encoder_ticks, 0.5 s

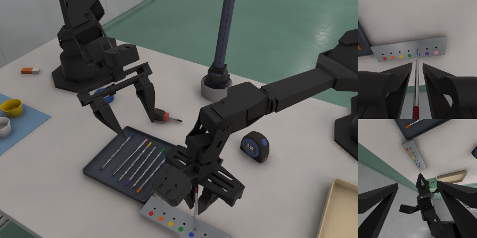R joints 44 12 88 20 39 -27, 430 -57 208, 33 61 -72, -87 50 2, 66. L joints 42 42 50 -4 78 22, 501 91 98, 17 -7 -98, 35 94 0, 18. Camera 841 185 637, -70 -26 -66, -35 94 0
2545,2189,3048,2270,2489,1742,66,2526,2530,2614,2004,2936,2295,18

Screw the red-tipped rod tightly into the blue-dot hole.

2545,2189,3048,2270,2489,1742,66,2554,2639,2385,1917,3136,2907,2
